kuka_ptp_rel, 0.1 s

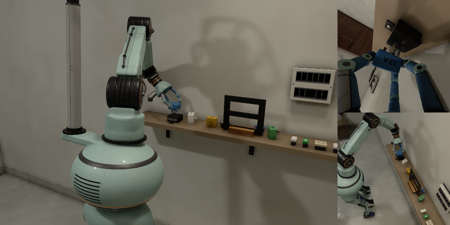R joints -28 43 88 -47 73 52, 503 86 91, 6 -71 -70, 100 6 3, 40, tips 0 -52 146, 12 10 147, -12 10 147. Torso joints 291. Base. Camera -827 -667 533, 82 49 -30, 51 -86 -1

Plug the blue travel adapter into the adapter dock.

PTP_REL {A1 -0.14, A2 0.35, A3 0.02, A4 -0.93, A5 0.17, A6 0.74}
GRIP(25.1)
